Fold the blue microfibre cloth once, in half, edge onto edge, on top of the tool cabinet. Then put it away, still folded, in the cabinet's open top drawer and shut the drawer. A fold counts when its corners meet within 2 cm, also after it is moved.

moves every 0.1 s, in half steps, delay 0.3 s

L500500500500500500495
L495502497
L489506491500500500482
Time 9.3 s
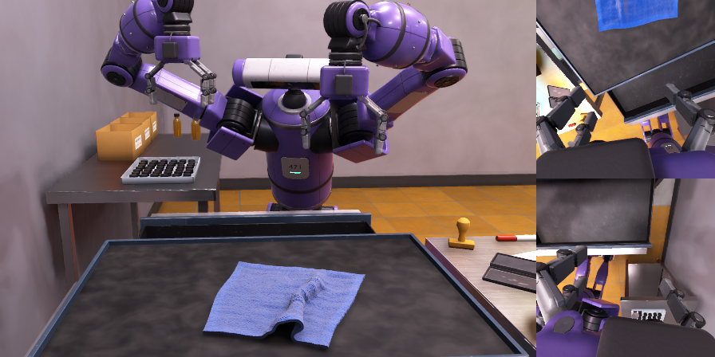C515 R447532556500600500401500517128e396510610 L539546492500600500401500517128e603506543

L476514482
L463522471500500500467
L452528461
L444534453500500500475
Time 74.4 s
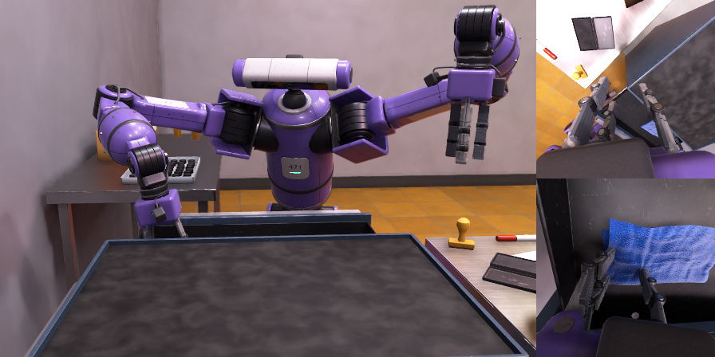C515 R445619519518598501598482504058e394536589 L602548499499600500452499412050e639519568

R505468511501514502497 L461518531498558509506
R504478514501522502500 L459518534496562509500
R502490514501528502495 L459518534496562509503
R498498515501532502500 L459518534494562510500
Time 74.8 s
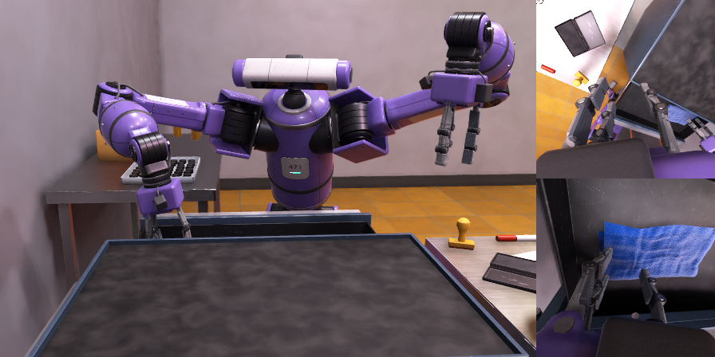C515 R446611521517599499599483498058e394533592 L595552504494600500423495436059e641521570

R497500513499534502500 L459518534494562510500
R498500515499534502500e496490518 L459518534492562510500
R500500515500536500496 L459518534492560510505
R499500513498536501500 L459518534491560511500
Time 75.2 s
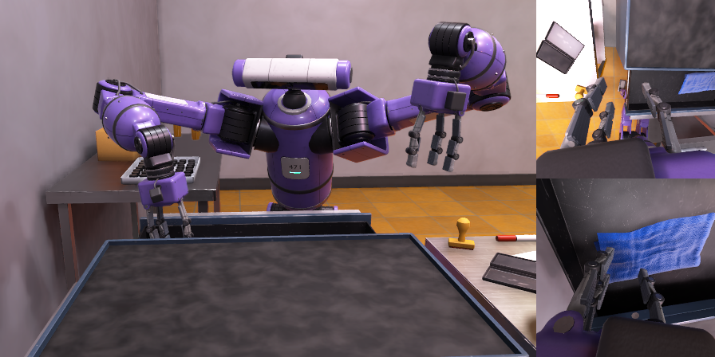C515 R446610524515599495596484475053e392532596 L586556512487599500403488478062e644523573

R498502515498536501500 L459518532489562511503
R498500515498534501500 L459518534488562509500
R500500515498534501496 L461518533488560509500
R499500513498536499500 L459518534486560510503
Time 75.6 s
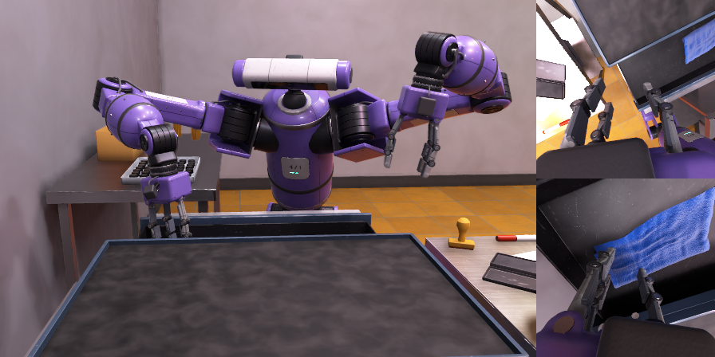C515 R446610527512599490585485450049e391531601 L576560519480598500405480526070e646525576

R497502513498536499500 L459520532484560511505
R498502515498534499500 L459522532484558511500
R498500515498534499495 L460526529485554512500
R498500515497536497500 L463536525485548512500
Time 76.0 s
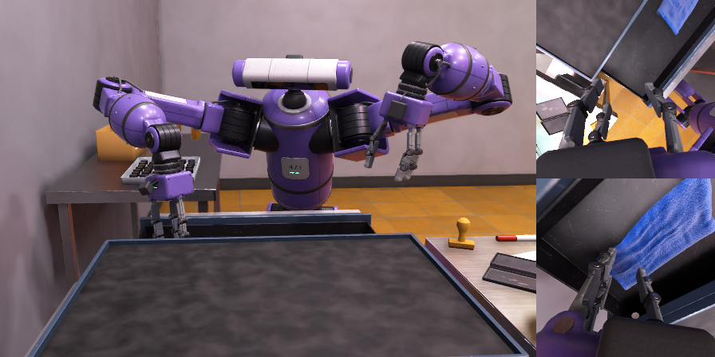C515 R446610530509598485569483429045e390531604 L568564527473596500429480567075e647527578

R500502515497536497500 L468548519485542514504
R498502515497536497500 L471562514488536516500
R498502515497534497496 L474572509488530518500
R499502513497534497500 L473576507489526520500
